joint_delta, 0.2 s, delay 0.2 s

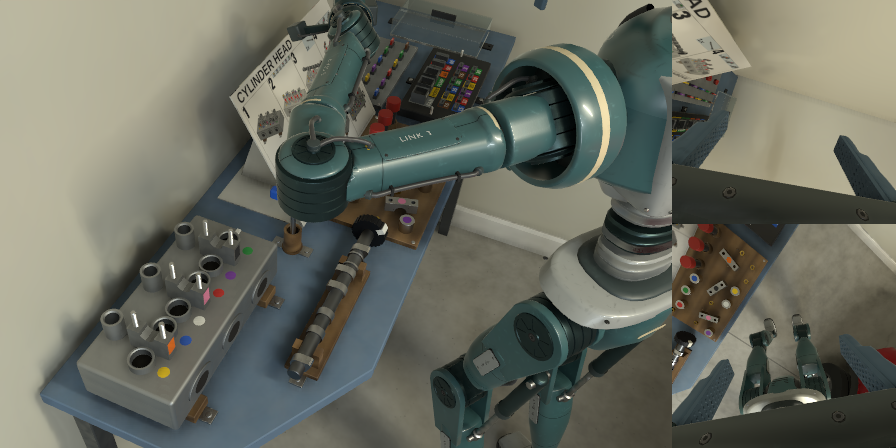R joints 120 32 -88 112 -59 96 -98, 342 -85 416, 0 0 -100, 0 -100 0, 110. L joints 46 86 -45 128 35 -20 -35, 510 266 399, 89 -42 -18, 17 -5 98, 110. Torso joints 478. Base. Camera -415 815 942, 59 -37 -72, -47 -88 7

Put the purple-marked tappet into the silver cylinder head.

R501500501498502501499500 L697402242527686229751500 T498 B500500500
